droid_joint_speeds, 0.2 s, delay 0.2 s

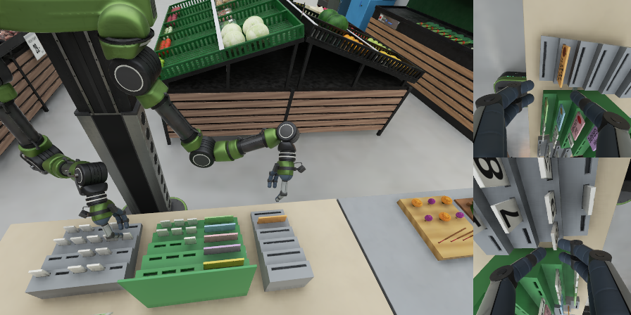R joints -56 -8 122 -33 -75 -121, 360 100 940, 15 26 -95, -99 2 -15, 18, tips 0 -18 145, 12 17 147, -12 17 147. L joints 80 24 96 54 -107 129, 279 681 1017, 17 -17 -97, 99 5 17, 56, tips 0 37 145, 12 -36 147, -12 -35 146. Torso joints 671. Base. Camera 763 442 1730, -68 11 -72, 10 99 5

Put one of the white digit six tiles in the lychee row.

[0.00, -0.06, -0.17, -0.04, 0.19, 0.13, 0.86, 0.000, 0.000, 0.000, 0.000, 0.000, 0.000, 0.000, 0.000, 0.000, 0.00, 0.00, 0.00, 0.00, 0.00, 0.00, 0.56, 0.000, 0.000, 0.000, 0.000, 0.000, 0.000, 0.000, 0.000, 0.000, 0.000, 0.000, 0.000, 0.00]
